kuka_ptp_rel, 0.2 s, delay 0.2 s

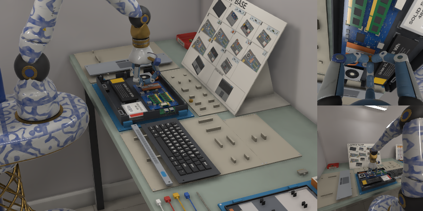R joints 17 16 22 121 -8 45 -157, 435 19 30, 0 0 -100, -98 21 0, 9, tips 0 -12 132, 11 6 132, -10 6 133. Torso joints 448. Base. Camera -69 -1615 832, 29 84 -46, 94 -34 -3

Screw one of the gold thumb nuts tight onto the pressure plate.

PTP_REL {A1 -0.16, A2 0.38, A3 -0.13, A4 0.15, A5 -0.23, A6 -0.50, A7 0.44}
GRIP(0.0)
